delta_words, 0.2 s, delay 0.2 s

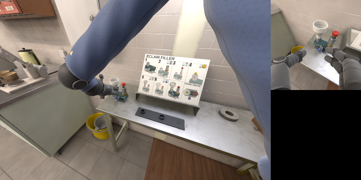R -187 372 518, -5 64 76, 100 0 6, 60, tips 0 -42 177, 15 40 178, -15 40 178. Camera 563, 0 57 82, 100 0 0

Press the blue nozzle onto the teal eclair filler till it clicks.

done
